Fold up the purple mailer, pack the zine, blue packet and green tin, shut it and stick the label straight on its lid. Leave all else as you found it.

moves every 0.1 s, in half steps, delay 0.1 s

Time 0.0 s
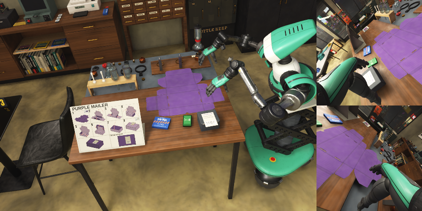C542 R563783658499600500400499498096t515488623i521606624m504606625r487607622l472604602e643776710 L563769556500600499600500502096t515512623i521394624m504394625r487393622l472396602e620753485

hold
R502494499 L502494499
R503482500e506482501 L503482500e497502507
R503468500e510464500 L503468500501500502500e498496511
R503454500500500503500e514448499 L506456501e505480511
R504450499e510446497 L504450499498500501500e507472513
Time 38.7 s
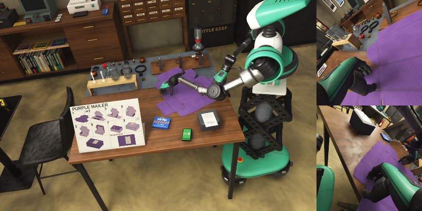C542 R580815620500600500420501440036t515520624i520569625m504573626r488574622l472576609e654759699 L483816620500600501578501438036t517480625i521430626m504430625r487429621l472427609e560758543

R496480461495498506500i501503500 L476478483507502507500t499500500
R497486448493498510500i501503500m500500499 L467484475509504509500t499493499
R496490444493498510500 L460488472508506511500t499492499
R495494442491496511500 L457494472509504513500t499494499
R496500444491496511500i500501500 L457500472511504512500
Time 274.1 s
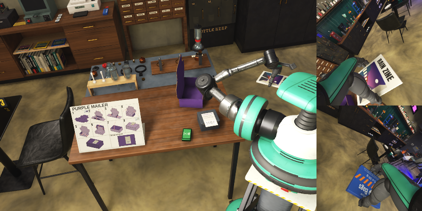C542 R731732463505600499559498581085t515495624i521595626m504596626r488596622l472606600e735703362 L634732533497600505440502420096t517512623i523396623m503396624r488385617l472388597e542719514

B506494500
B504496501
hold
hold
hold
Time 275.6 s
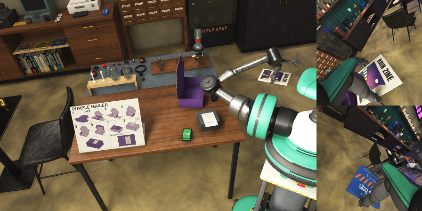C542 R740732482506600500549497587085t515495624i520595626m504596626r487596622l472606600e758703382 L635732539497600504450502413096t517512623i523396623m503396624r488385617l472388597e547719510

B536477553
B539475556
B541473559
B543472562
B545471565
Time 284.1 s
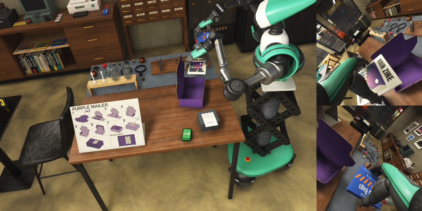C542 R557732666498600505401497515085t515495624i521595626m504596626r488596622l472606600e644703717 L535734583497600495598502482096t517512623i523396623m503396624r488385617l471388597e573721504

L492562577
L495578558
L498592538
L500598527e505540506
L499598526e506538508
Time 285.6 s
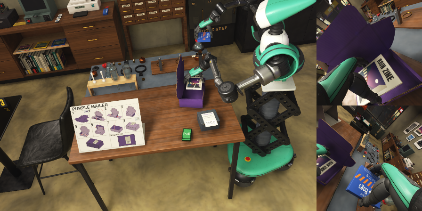C542 R556732666498600505401498515085t515495624i521595626m504596626r488596622l472606600e644703717 L532787610496600495598502481096t517512623i523396623m503396624r488385617l471388597e572742523

L488534504502500499500
L478570504
L482592503
L494592502e513530508
L501588502e513528508
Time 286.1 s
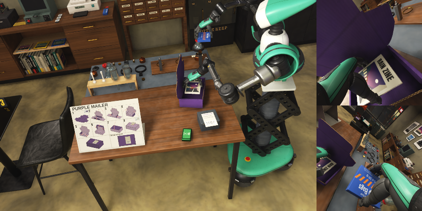C542 R556732666498600505401498515085t515495624i521595626m504596626r488596622l472606600e644703717 L529798610497600495598502481096t517512623i523396623m503396624r488385617l471388597e574747524

L503578500e513528508
L503556500e512522506
L502534499e508512504
Rt501512502i499493501 L500512500e503504500
hold
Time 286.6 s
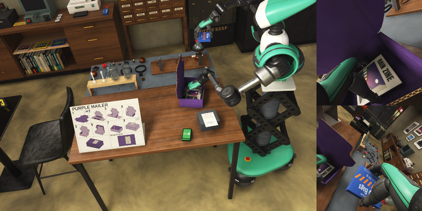C542 R556732666498600505401497515085t515495624i521595626m504596626r488596622l472606600e644703717 L529816610497600495598502481096t517512623i523396623m503396624r488385617l471388597e577753526

hold
L500498500
L500500500t500489503i500508502m500505501
Lt500496501i500503501m500502500
Lt500500499i500499500m500499500r500499500
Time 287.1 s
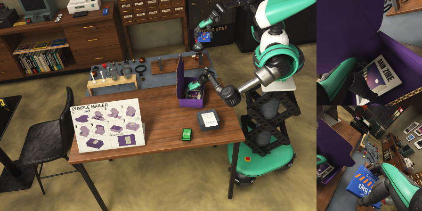C542 R556732666498600505401498515085t516496625i521596626m504596626r488596622l472606600e644703717 L529817610497600495598502481096t517512623i523396623m503396624r488385617l471388597e576753526

Rt499511501 Lt500501499i500498500m500498500r500498499l500498499
Lt500501499i500498500m500498500r500497498l500497498
Lt500502499i500498500m500498500r500497498l500497498
Lt500503498i500497499m500497499r500497498l500498498
Lt499503499i499497499m500496499r500500499l500500499
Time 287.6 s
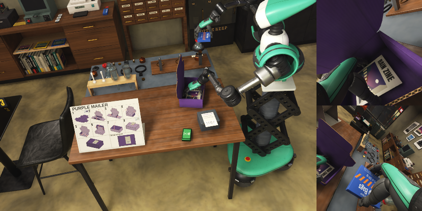C542 R556732666498600505401498515085t515495624i521596626m504596626r488596622l472606600e644703717 L529817611497600495598502481096t517514621i524393623m503393624r488382615l471385595e576753526

L500496500t499501500i498497499r500502501l500501501
Lt499499501i498499499m501499500r500504502l500503502
L500496500t499498501i499501500r500504503l500503502
Lr500505503l500504503
Lr500505503l500504503
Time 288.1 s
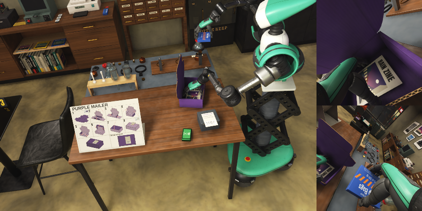C542 R556732666498600505401498515085t515495624i521595626m504596626r488596622l472606600e644703717 L529816611497600495598502481096t516516621i522391622m504390624r488385617l472389597e576753526

Lr500504502
hold
L502494499r500501501
L502470499
L499444498
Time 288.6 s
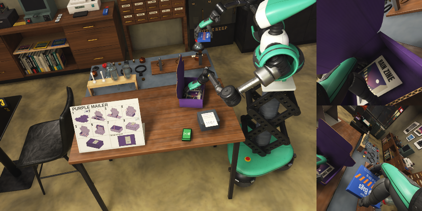C542 R556732666498600505401498515085t515495624i521595626m504596626r488596622l472606600e644703717 L529816611497600495598502481096t515515622i522391622m504390624r488390620l472393600e576753526

L499432498
L499430498e487472492
L503430498e487470492
R498498494 L508426497e489470491
R484496460 L517426490e491474484
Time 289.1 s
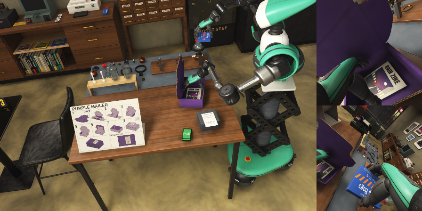C542 R556732666498600505401497515085t515495624i521595626m504596626r488596622l472606600e644703717 L529799610497600496598502481096t515515621i522391622m504390624r488390620l472393600e574747524

R468492425500502500500 L520430473e496476471
R457494403t498512502 L504448440e506478444
R455496399501502502500 L485468407e518478418
R459500402501502502500 L476482391500498500500e528478406
R461506405500502500500 L477486389
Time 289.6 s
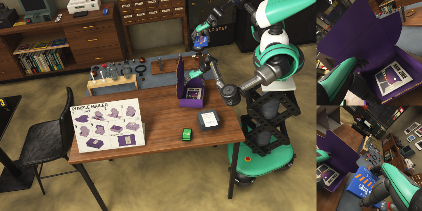C542 R549732649499600505401498516085t514495624i521595626m504596626r488596622l472606600e626694710 L531784599497600496598502481096t515515621i522391622m504390624r488390620l472393600e574741512

R463524411500502500500t500512501 L476488391
R465544417 L476494391
R467556423e436502442 L476498391499498498500
R469562429498502501500e442504440 L475500390
R477578448 L475500390500498500500
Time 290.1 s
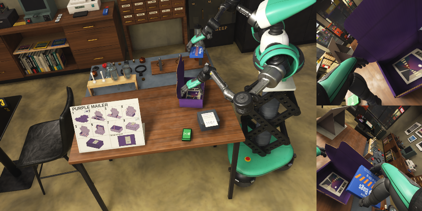C542 R539740626499600506402498518085t514496624i521595626m504596626r488596622l472606600e606691694 L525782570497600496598502482096t515515621i522391622m504390624r488390620l472393600e586735489

R484592464 L477502389
R490600475501500502500t501511502 L476504391
R491600477e469536471 L477506393
R491600477 L476512391500498500500
R490600475 L476520391
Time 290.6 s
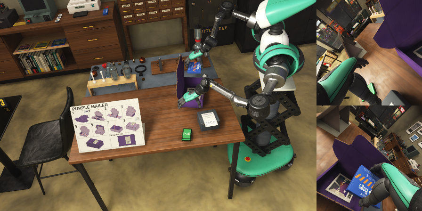C542 R534763615499600506402498519085t515495624i521595626m504596626r488596622l472606600e595699684 L518783542497600496598502483096t515515621i522391622m504390624r488390620l472393600e601728475

R490600473 L475524393498498501500
R491594477500502500500e475544461 L478526400
R495558486 L487518438
R499518496 L498506477
L502500499
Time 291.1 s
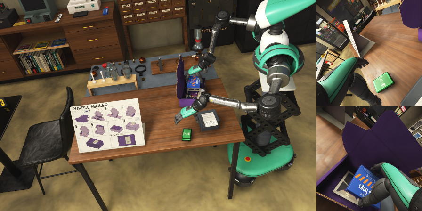C542 R532786609499600506402498520085t515495624i521595626m504596626r488596622l472606600e589709676 L513788516497600496599502484096t515515621i522391622m504390624r488390620l472393600e609724470

R501498502
R497504502 Lt500498501i499502501m500503501r500504501l500502502
R486530501 Lt500493503i499507503m500509502r500509501l500506504
R476560500498498501500 Lt500489503i500511503m500512502r500512501l500509505
R481580501 Li500510502r500507501l500504502
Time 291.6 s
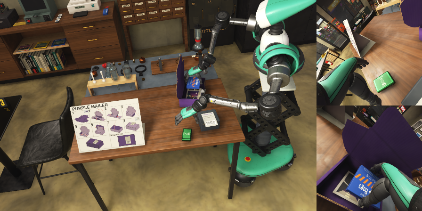C542 R531789609499600506402498520085t515495624i521595626m504596626r488596622l472606600e589711675 L513788516497600495599502484096t515513623i521393623m504394625r488394621l472395602e609724470

R494584502e492542479 Lt500493502i500502501m499500500l500502501
R501576502 Lt499499500i500501500m500501500r500501500l500495498
R500564500 Lt500492501i500505501m500502500l501500500
R500546500 Lt500481501i500512501m500506500l500503502
R502528499 Lt501470500i500516501m500508500
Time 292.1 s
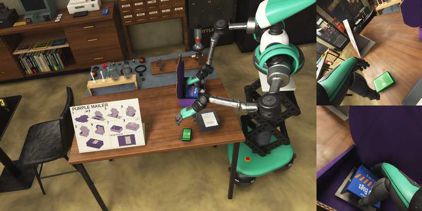C542 R528809609499600505402498519085t515495624i521595626m504596626r488596622l472606600e587722671 L513788516497600495599502484084t515502625i521403626m504402626r488402622l472399604e609724470

R503512500 Lt500504499i500497499m500501500l500501501
Lt500518498i500490499m500497500
Lt499521498
R500498500 Li500496499
Rt500509501i499495500m500498500
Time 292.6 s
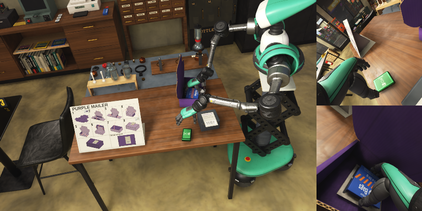C542 R528813609499600505402498519085t515495624i521595626m504596626r488596622l472606600e587725670 L513788516497600495599502484081t515500625i521404626m504404626r488402622l473404606e609724470

Rt500503500i500498500m500499500r500499500 Lt500501500
Rt500499500i500501500m500501500r500501500
Rt500499500i500501500m500502500r500502500l500502499
Rt500499500i500502500m500502500r500503500l500503498
Rt500498500i500502500m500503500r500503500l500503498
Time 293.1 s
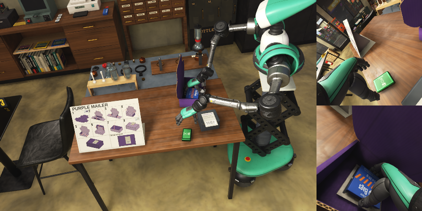C542 R528813609498600505402498519089t515493624i521597625m504597626r488597622l472607600e587725670 L513788516497600495599502484085t515503624i521403625m504404626r488402622l473404606e609724470

Ri500503501r500503500
R500500500m500503500r500503500l500500501
Ri500502500r500503500l500498501
Rm500502500l500497502
Rl500497502
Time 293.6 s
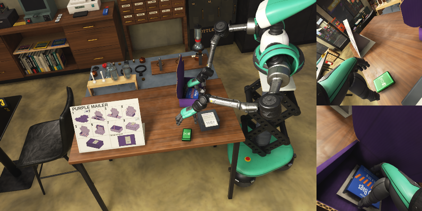C542 R528813609498600505402498519095t515491624i521601626m504601626r488602622l472608599e587725670 L513788516497600495599502484085t515503625i521403625m504404626r488402622l473404606e609724470

R500498500l501495504
R500496500l501494504
R500494500l500496502
Rl500498501
hold
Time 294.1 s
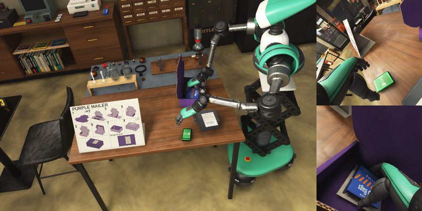C542 R528812609498600505402498519096t515491624i521602626m504602626r488603622l472601604e587725670 L513788516497600495599502484085t515503625i521403625m504404626r488402622l473404606e609724470

Rl500498501
Rl500499501
hold
Rl500501500 L500506500
L499542498500498500500
L498580497
L499594498500498500500e482524513
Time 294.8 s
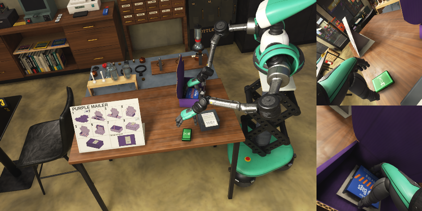C542 R528812609498600505402497519096t515491624i521602626m504602626r488603622l472600604e587724670 L513794516497600495599502485085t515503625i521403625m504404626r488402622l473404606e609725470

L500588500
L500570500
L503556500500500500500
L501536502
L503524500
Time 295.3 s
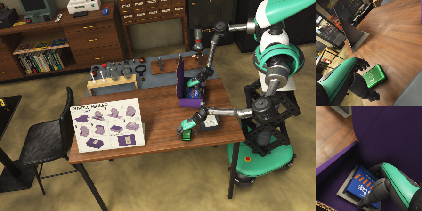C542 R528812609498600505402498519096t515491624i521602626m504602626r488603622l472600604e587724670 L513813516497600495599502485085t515503625i521403625m504404626r488402622l473404606e605732474

L500512500
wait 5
L502498499
hold
L500498500
hold
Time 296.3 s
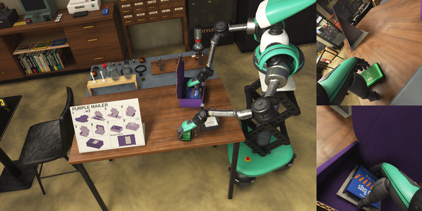C542 R528812609498600505402498519096t515491624i521602626m504602626r488603622l472600604e587724670 L513816516497600495599502485085t515503625i521403625m504404626r488402622l473404606e604733474

hold
Lt500496500i500505500m500504500r500505500l500505502
hold
Lt500496500i500505500m500505500r500505500l500505502
Lt500496500i500505500m500505500r500505500l499505501
Lt500496500i500505500m500505500r500505500
Lt500496500i500505500m500505500r500505500l500504500
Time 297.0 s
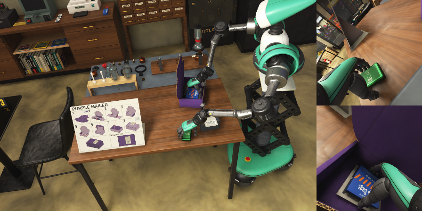C542 R528812609498600505402498519096t515491624i521602626m504602626r488603622l472600604e587724670 L513816516497600495599502485074t515498625i521409625m504409626r488409621l473411609e604733474

Lt500496500i500505500m500505500r500505500l500504500
Lt500496500i500505500m500505500r500505500l500504500
Lt500496500i500505500m500505500r500505500l500504500
Lt500496500i500505500m500505500r500505500l500504500
Lt500496500i500505500m500505500r500505500l500503500
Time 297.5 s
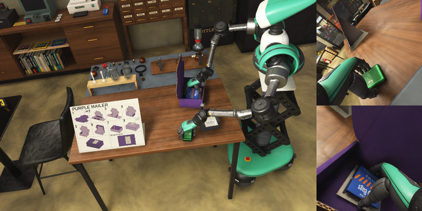C542 R528812609498600505402498519096t515491624i521602626m504602626r488603622l472600604e587724670 L513816516497600495599502485060t515492625i521417625m504417626r488417621l473419610e604733474

Lt500496500i500505500m500506500r500505500l500504500
Lt500499500i500501500m500501500r500506500
Lt500494500i500501500r499500500
Lt500489499i500503500m500501499r499500500
Lt500486499i500505500m500503499r500501500
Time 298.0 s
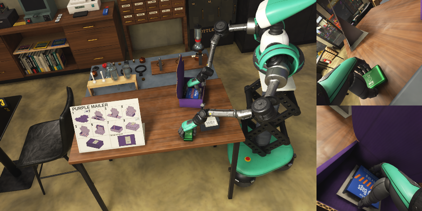C542 R528812609498600505402498519096t515491624i521602626m504602626r488603622l472600604e587724670 L513816516497600495599502485056t516492625i521421625m504421626r488422622l473424609e604733474

Lt500488499r501501500
Lt499488499i500508499m500506499r501502500l500502500
hold
hold
R500472500 L500476500m500505499
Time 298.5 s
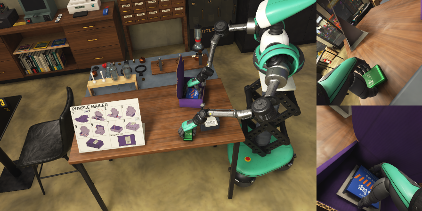C542 R528812609498600505402498519096t515491624i521602626m504602626r488603622l472600604e587724670 L513816516497600495599502485054t515490624i521421625m504421626r488421622l473425609e604733474

R500444500e500466510 L500450500
R500430500e500456510 L500418500
R503432500 L502404503
R510428497 L504406519
R520424498 L509422543
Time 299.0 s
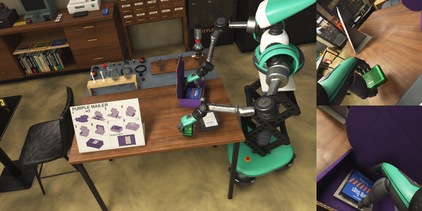C542 R528800609498600505402497519096t515491624i521602626m504602626r488603622l472600604e588717673 L513801516497600495599502485054t515490624i521421625m504421626r488421622l473425609e607728472

R525422511500498497500 L514440571
R525422531499498496500e525454546 L517454592500502500500
R523422552498496494500e538450559 L519470602e462512522
R520426569497494492500e550456570 L521482605e455516530
R520444586497492490500 L523490607500502500500e451520535
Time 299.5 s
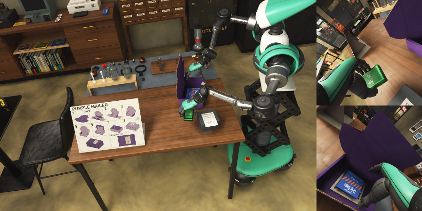C542 R534780615500600505401499517096t515491624i521602626m504602626r488603622l472600604e593706683 L516787534497600496599502484054t515490624i521421625m504421626r488421622l473426609e603728474

R524468599496492488500 L524496606
R526484605496492488500 L521496605
R524488606497492490500e580504573 L521496605500502500500
R526494605497490490500 L521498605
R527498606496490488500 L521500605502502499500
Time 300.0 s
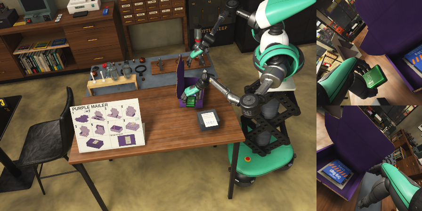C542 R540771640509600502401509510096t515491624i521602626m504602626r488603622l472600604e612703704 L522785562497600495599502483054t515490624i521421625m504421626r488421622l473426609e590734485

R527502606496490488500 L523502607
R524500599497492490500 L523500607500502500500e451520579
R516498563e546504519 L523500607e455516581
L523502604e461516587
L522502602500502500500e469516591
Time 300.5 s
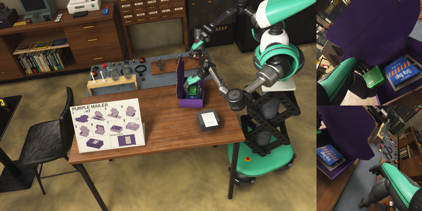C542 R547771664517599500401517502096t515491624i521602626m504602626r488603622l472600604e631707714 L527786590497600495598502482054t515490624i521421625m504421626r488421622l473426609e577740505

R500500497499500498500 L520504596e476512586
L513502562
R501500502500500500500 L508500524
hold
L500498497
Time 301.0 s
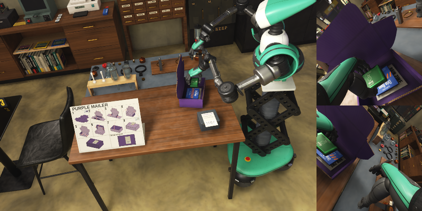C542 R547771664518598500402518502096t515491624i521602626m504602626r488603622l472600604e631707714 L531786609497600495598502481054t515490624i521421625m504421626r488421622l473426609e572742522

hold
hold
L488528504
L477556506
L481572504
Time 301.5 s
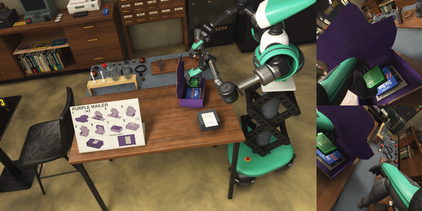C542 R547771664517598500402517502096t515491624i521602626m504602626r488603622l472600604e631707714 L530788609497600495598502481054t515490624i521421625m504421626r488421622l473426609e572743522

L493572500
L500564500
L501550502503500500500e507514503
L500534500
L502520499
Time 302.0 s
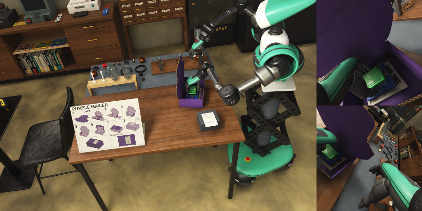C542 R547771664517598500402517502096t515491624i521602626m504602626r488603622l472600604e631707714 L528805610497600496598502481054t515490624i521421625m504421626r488421622l473426609e575749524

L502510499
hold
L500500500
hold
Lt500490500i500505500m500503500
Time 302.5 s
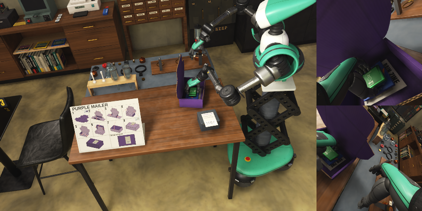C542 R547771664517598500402517502096t515491624i521602626m504602626r488603622l472600604e631707714 L528808610497600496598502481054t515490624i521421625m504421625r488421622l473426609e575750524

Lt500497500i500502500m500501500r500501500
Lt500501500i500499500m500499500r500499500l500499500
Lt500501500i500499500m500499500r500498500l500498500
Lt500501500i500498500m500498500r500497500l500497500
Lt500502500i500497500m500497500r500497500l500497500
Lt500502500r500497500l500497500
Lt500501500i500497500m500496500r500497500l500495500
Lt500499500m500498500l501494500
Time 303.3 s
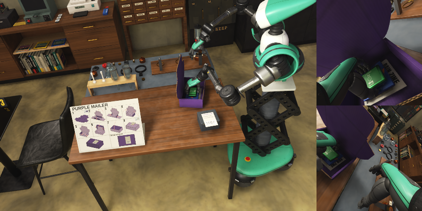C542 R547771664517598500402517502096t515491624i521602626m504602626r488603622l472600604e631707714 L528808610497600496598502481061t515493625i521417626m504417626r488417622l473421610e575750525

L500498500t500498500
L500496500l500496500
Ll499497500
L500496500t500499500
hold
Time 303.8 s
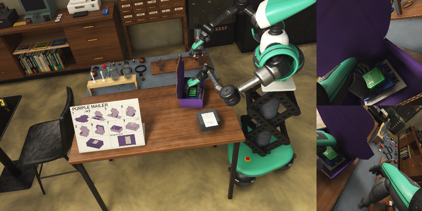C542 R547771664517598500402517502096t515491624i521602626m504602626r488603622l472600604e631707714 L528808610497600496598502481061t515492625i521416626m504416626r488415622l473414610e575750525

hold
hold
R483458493500502497500t500507501i500495500m500495500r500495500l500495502 L507456493503500498500
R464416484499504496500t500513501i500489500m500490500r500489500l500491504 L513414483506500495500
R447404474498508494500t500512500i500489499m500489499r500489500l500489504 L513394471506500491500e491458457
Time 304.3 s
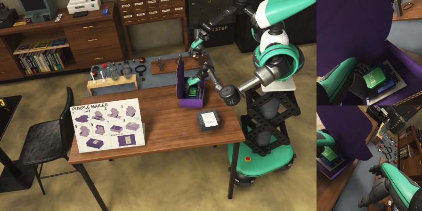C542 R544765664518598500402518503088t515495625i521598626m504599626r488600622l473596606e630706714 L529802609498600498598502481061t515491625i521416626m504416626r488415622l472413610e575749523

R437422467500510493500t500509499i500490499m500489499r500489500l500488502 L510400456501500487500
R419446460500512490500t500509500i500489500m500488500r500489500l500489500e415464440 L495404449497500485500
R407472456499514488500t500512500i500487500m500488500r500488500e408472426 L481410447496500484500
R400498454499514488500t500512500i500489500m500488500r500489500l499499499e401484411 L466416443496502484500
R404512456500514490500i500495500m500495500r500495500l499498500 L454420439496500484500
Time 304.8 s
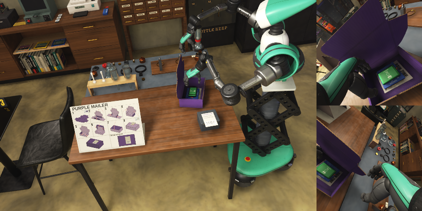C542 R525750654527596496405527513051t515513625i521578625m504580625r488580622l473579609e611697701 L528777598509600498598490482061t515491625i521416626m504416626r488415622l472413610e573739513

R440514472t500502500i500498500m500496500r500496500 L450422437496500484500
R479506491500504500500t500501500i500499500m500499500l500498500 L448422439497500485500
Rt500509498i500494499m500497499 L446424442497500485500
Rt500502500i500499500m500499500 L442432450497500485500
Rt500499500 L422456467498500487500
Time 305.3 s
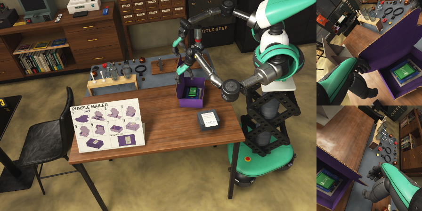C542 R515752649531595495407531518035t515522624i521572625m504574625r488575622l472577609e599697688 L516757582524597495595476482061t515491625i521416626m504416626r488415622l472413610e572728509

L406480482497500490500
R497502500 L434494493498500494500
L474498499
L498500501
hold
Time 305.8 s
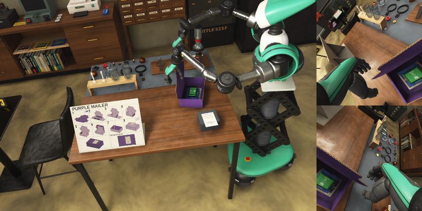C542 R514753649530595495407531518039t515519624i521574625m504574625r488575622l472577609e599697688 L501753578531595494593469482061t515491625i521416626m504416626r488415622l472413610e568722519

hold
hold
L498502501
hold
R500500500
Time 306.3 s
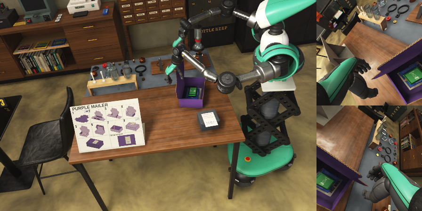C542 R515753649530595495407531518039t515519624i521574625m504574625r488575622l472577609e599697688 L501753578530595494593469482061t515491625i521416626m504416626r488415622l472413610e568723519

L502500499
hold
L500500500
R501512502500502500500t500505500i500496500m500495500r500494500l500495500 L501512502500498500500t500495500i500505500m500506500r500505500l500505500
R504534502499504498500t500510500m500490500 L500536503499494498500t500489500i500511500m500512500r500511500l500510500
R505552504499504498500t500504500i500495500m500495500r500494500l500495500 L500554503t500489500i500512500m500512500r500512500l500510499e503518498
